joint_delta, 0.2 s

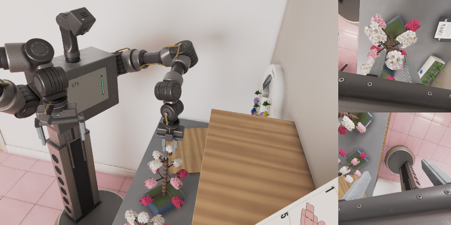R joints 154 41 -118 130 -74 47 -149, 362 -283 540, 0 0 -100, -60 -80 0, 110. L joints 111 12 -113 98 -69 18 112, 519 99 327, 0 0 -100, 89 45 0, 36. Torso joints 831. Base. Camera 1014 -626 1086, -48 69 -54, 80 60 5

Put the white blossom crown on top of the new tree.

R499500500500501500501500 L504476510464493517617494 B500500500
